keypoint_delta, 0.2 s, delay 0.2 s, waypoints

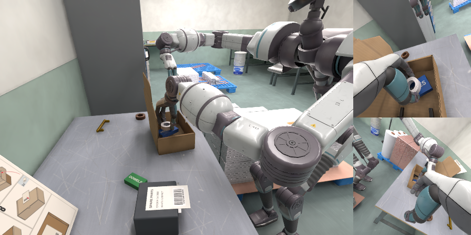R -35 316 1107, 0 100 1, 18 1 -98, 61, tips 21 17 153, 30 99 154, 6 99 154. L -55 439 824, 0 100 0, 66 0 -75, 49, tips 21 -20 153, 30 -89 154, 5 -89 155. Base. Camera 496, -1 44 90, 100 2 0

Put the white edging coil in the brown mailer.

R500500500501500496499500505t500500500i500500500m500499500 L500512500490500511509500489t501484498i500510498m500506499 B500500500
